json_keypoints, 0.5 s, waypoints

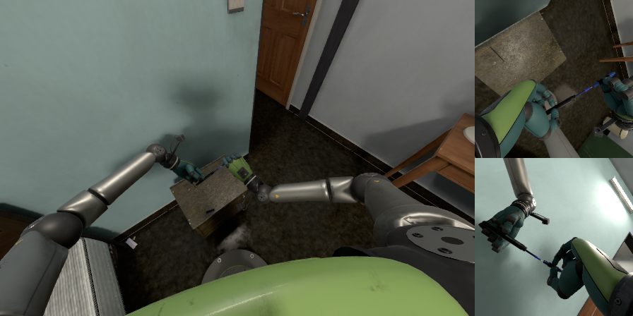R 526 -70 373, 88 28 -37, 23 45 87, 0, tips 17 36 105, 19 54 108, 7 46 62, -10 43 55, -22 42 50. L 473 37 328, -74 -60 -30, -50 20 84, 0, tips 18 -36 106, 19 -56 107, 6 -45 62, -10 -43 56, -22 -42 51. Camera 121 -18 949, 57 -15 -81, -25 -97 0
{"right": {"points": [420.1, -103.7, 417.6, 524.0, -74.7, 364.0, 528.5, -65.7, 381.3], "thumb": [16.9, 36.1, 105.4], "index": [18.7, 53.8, 108.4], "middle": [6.8, 45.8, 61.9], "ring": [-10.1, 43.5, 55.5], "little": [-22.1, 42.5, 50.2]}, "left": {"points": [562.5, 108.3, 364.4, 468.2, 38.9, 336.4, 478.2, 34.9, 319.6], "thumb": [18.1, -36.1, 106.5], "index": [19.0, -56.3, 107.3], "middle": [6.4, -44.8, 62.2], "ring": [-9.8, -42.9, 55.7], "little": [-21.9, -41.9, 50.9]}}

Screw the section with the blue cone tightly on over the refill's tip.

{"right": {"points": [409.6, -70.7, 406.5, 514.3, -43.9, 353.3, 519.0, -35.2, 370.7], "thumb": [18.5, 42.1, 101.4], "index": [19.3, 49.0, 106.0], "middle": [6.8, 45.8, 61.8], "ring": [-10.2, 43.7, 55.4], "little": [-21.7, 42.5, 50.0]}, "left": {"points": [562.6, 108.2, 364.5, 468.1, 38.8, 336.7, 478.4, 34.7, 319.5], "thumb": [18.8, -42.2, 103.4], "index": [20.1, -50.2, 103.2], "middle": [6.4, -44.8, 62.6], "ring": [-9.9, -43.0, 55.3], "little": [-21.6, -41.9, 51.0]}}
